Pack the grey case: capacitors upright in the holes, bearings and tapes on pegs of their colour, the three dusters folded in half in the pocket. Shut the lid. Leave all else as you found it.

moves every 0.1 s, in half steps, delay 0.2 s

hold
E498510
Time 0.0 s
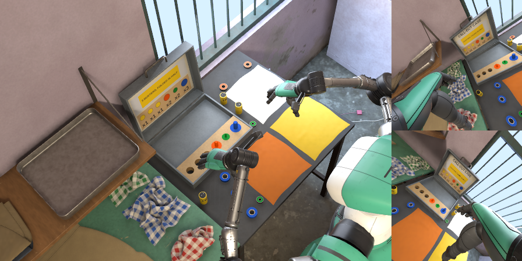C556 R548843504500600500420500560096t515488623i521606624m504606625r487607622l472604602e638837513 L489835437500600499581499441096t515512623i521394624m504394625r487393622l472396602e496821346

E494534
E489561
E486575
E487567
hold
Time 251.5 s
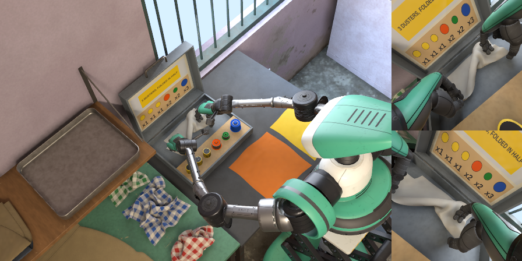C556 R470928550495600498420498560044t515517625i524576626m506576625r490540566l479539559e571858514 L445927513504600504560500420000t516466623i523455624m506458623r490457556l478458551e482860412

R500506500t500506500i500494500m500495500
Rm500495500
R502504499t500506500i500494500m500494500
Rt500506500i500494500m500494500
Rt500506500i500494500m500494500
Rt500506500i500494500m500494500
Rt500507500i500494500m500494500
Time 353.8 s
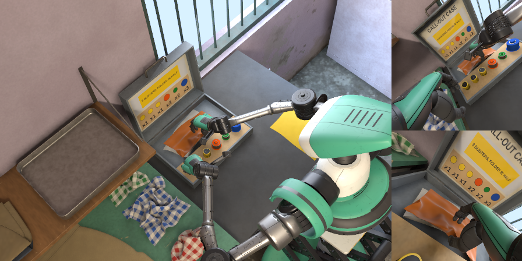C556 R464923532487598511427483567037t515521624i524572626m506573625r490541565l478539559e571858517 L465893467502600506560504420044t515483624i523424626m506424625r490460566l479461560e484845359

R498498501
hold
R500498500
hold
hold
R500498500
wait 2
R500490500t500498500i500502499m500502500 L489500509t500497500i500502500m500501500
R501478502 L478500518t501492499i500505499m500504499r500500499l500500499
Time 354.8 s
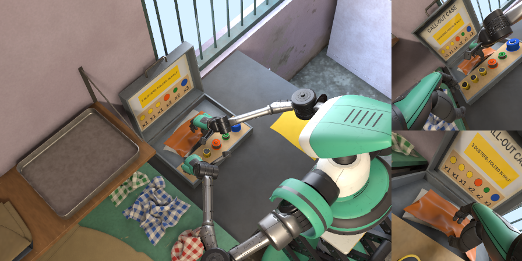C556 R463922533487598511427483567037t515521624i524572626m506573625r490540566l478539559e571858516 L465893467502600506560504420044t515483624i523424626m506424625r490460566l479461560e484845359

R501472502i500502500 L471498524t500497500i500502500m500501500r500500501l501500500
R503474500 L469498525t500501500m500501500
R503474500500498500500e506496511 L466500528r500500501
R504474505e506496511 L464500529
R505478509499496498500e509494514 L462502533501500502500
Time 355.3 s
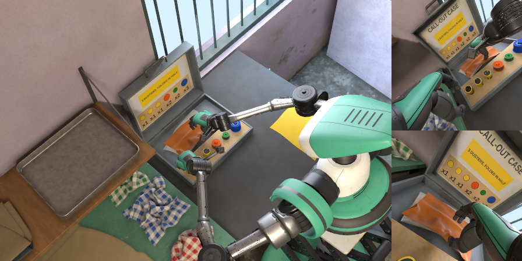C556 R464916533486598511427482566041t515519624i524575625m506575625r490540566l478539559e572856519 L457893473502600506560503420039t515480624i523426626m506426625r490460566l479461560e481849366

R509478514496496498500 L463506537
R514482520495494497500 L463510540503500503500
R519482526495494497500 L464512542e490512544
R521482529496494498500 L466514543
R522484534496494498500 L467512545503500503500
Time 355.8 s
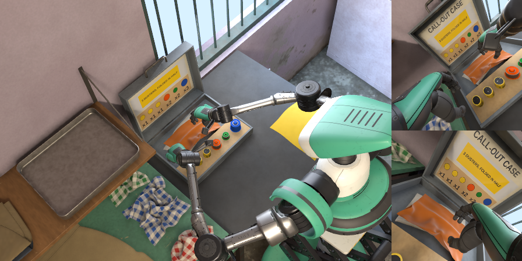C556 R467911537488599508424486564041t515519624i524575625m506575625r490540566l478539559e576854524 L447895483501600507560505420040t515481624i523426626m506426625r490460566l479461560e479854377

R522486534495494497500 L471514544
R522488534495496497500 L473516543503500503500
R521490529 L476516543
R520492528499498498500 L478514543
R519492526 L481514544503500503500
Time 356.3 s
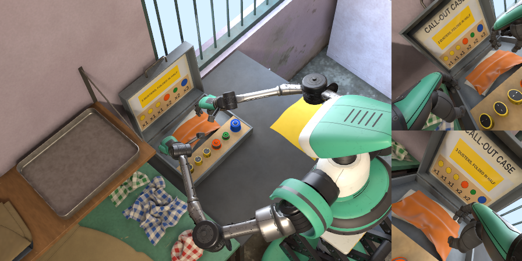C556 R472907546490599504421489561041t515519624i524575625m506575625r490540566l478539559e582852530 L439899495500600508559506420040t515481624i523426626m506426625r490460566l479461560e478858391

R517492525 L487514544
R516494523497500500500 L490514542
R516494523 L493514539
R514496520 L496514537501498502500
R511496517 L497510531
